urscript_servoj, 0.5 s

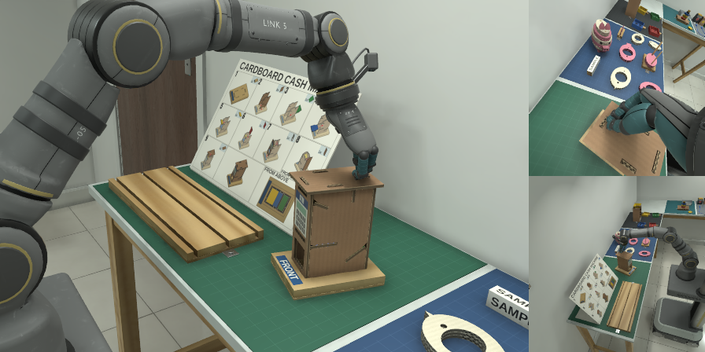R joints -7 33 -1 67 -20 73 123, 599 6 168, 38 28 -88, -21 -90 -38, 0, tips 12 36 105, 18 43 106, 3 39 104. Torso joints 487. Base. Camera 34 -547 473, 52 76 -38, 83 -56 3
servoj([-0.1178, 0.5712, -0.0132, 1.1616, -0.3527, 1.2779, 2.1485])
rq_move(255)
set_thumb([0.012, 0.036, 0.105])
set_index([0.018, 0.043, 0.106])
set_middle([0.003, 0.039, 0.104])
set_torso([0.487])
set_base([0.000, 0.000, 0.0000])

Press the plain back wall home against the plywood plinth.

servoj([-0.1220, 0.5742, -0.0123, 1.1052, -0.3480, 1.3316, 2.1337])
set_thumb([0.012, 0.039, 0.104])
set_index([0.018, 0.041, 0.105])
set_middle([0.003, 0.042, 0.105])
